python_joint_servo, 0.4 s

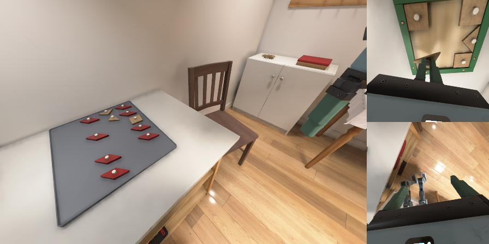R joints 150 58 -76 117 -59 114 -112, 385 -277 276, 0 0 -100, 0 -100 0, 110. L joints 130 113 -85 105 -89 100 -69, 275 642 88, 1 -1 -100, 87 50 0, 10. Torso joints 294. Base. Head 0 41. Camera 232 1 422, 75 1 -66, 1 -100 0
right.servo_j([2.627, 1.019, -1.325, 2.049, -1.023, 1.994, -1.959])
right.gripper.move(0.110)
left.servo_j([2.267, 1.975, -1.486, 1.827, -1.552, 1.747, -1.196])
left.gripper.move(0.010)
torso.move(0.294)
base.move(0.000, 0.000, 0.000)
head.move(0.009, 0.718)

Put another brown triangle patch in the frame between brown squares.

left.servo_j([2.249, 1.986, -1.492, 1.545, -1.599, 1.721, -1.681])
left.gripper.move(0.000)
